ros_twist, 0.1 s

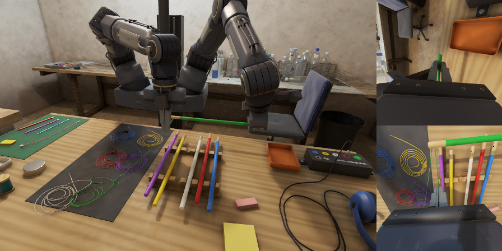R 538 164 91, 1 0 -100, 1 100 0, 0. L 444 443 88, -60 18 -78, 79 -1 -61, 9. Camera 1067 322 368, -89 -15 -44, -18 98 2

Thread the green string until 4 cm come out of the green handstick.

right_twist: {linear: {x: 0.000, y: 0.000, z: 0.000}, angular: {x: 0.00, y: 0.00, z: 0.00}}
right_gripper: {position: 0.009}
left_twist: {linear: {x: 0.000, y: 0.000, z: 0.000}, angular: {x: 0.00, y: 0.00, z: 0.00}}
left_gripper: {position: 0.006}
